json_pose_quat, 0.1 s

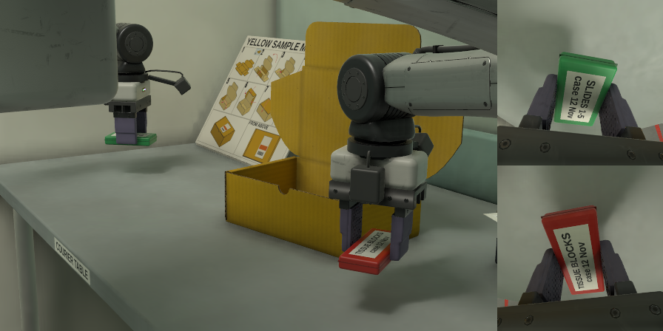R 417 -83 70, 0 0 -100, 46 -89 0, 44. L 452 608 80, 1 1 -100, -69 -72 -1, 49. Base. Camera -137 -636 336, 55 80 -23, 82 -57 0
{"right": {"position": [0.417, -0.083, 0.070], "rotation": [0.001, -0.971, -0.239, 0.000], "gripper": 0.044}, "left": {"position": [0.452, 0.608, 0.080], "rotation": [0.004, -0.927, 0.375, -0.002], "gripper": 0.049}, "base": [0.000, 0.000, 0.000]}

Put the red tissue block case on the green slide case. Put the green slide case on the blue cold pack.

{"right": {"position": [0.420, -0.083, 0.091], "rotation": [0.001, -0.948, -0.318, 0.000], "gripper": 0.034}, "left": {"position": [0.455, 0.553, 0.090], "rotation": [-0.001, -0.947, 0.322, 0.000], "gripper": 0.039}}
